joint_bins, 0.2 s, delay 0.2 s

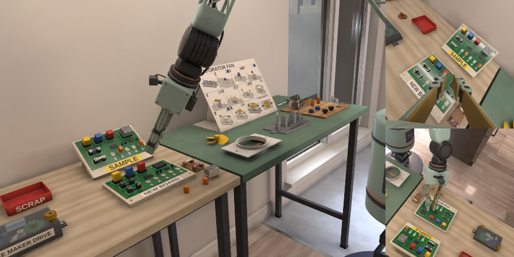R joints 35 36 116 86 -16 107, 662 -549 110, 22 -49 -84, -79 -59 14, 22. Torso joints 119. Base. Camera 1129 230 446, -60 -74 -31, -75 65 -8

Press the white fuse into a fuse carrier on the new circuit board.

139 125 133 107 150 116 31 128 128 128 128
